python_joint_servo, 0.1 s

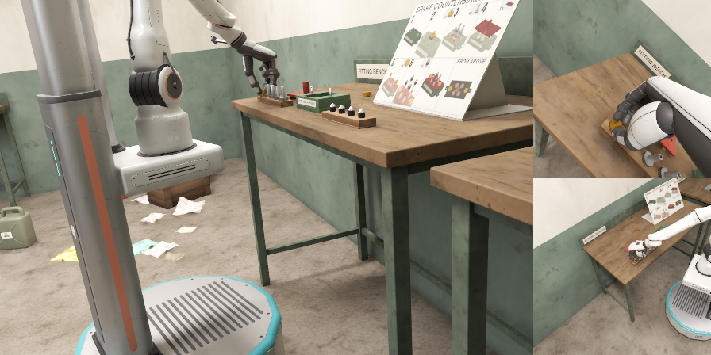R joints -32 1 121 -54 35 58, 562 242 910, 7 0 -100, 100 -2 7, 16, tips 22 48 177, 34 84 178, 9 85 178, -14 57 94, -30 55 85. Torso joints 400. Base. Camera -375 -1227 1058, 50 82 -28, 83 -55 -11
arm.servo_j([-0.564, 0.017, 2.104, -0.942, 0.617, 1.020])
arm.gripper.move(0.016)
arm.move_thumb(0.022, 0.048, 0.177)
arm.move_index(0.034, 0.084, 0.178)
arm.move_middle(0.009, 0.085, 0.178)
arm.move_ring(-0.014, 0.057, 0.094)
arm.move_little(-0.030, 0.055, 0.085)
torso.move(0.400)
base.move(0.000, 0.000, 0.000)

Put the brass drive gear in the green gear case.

arm.gripper.move(0.007)
arm.move_thumb(0.022, 0.052, 0.177)
arm.move_index(0.034, 0.078, 0.178)
arm.move_middle(0.009, 0.080, 0.178)
arm.move_ring(-0.014, 0.057, 0.093)
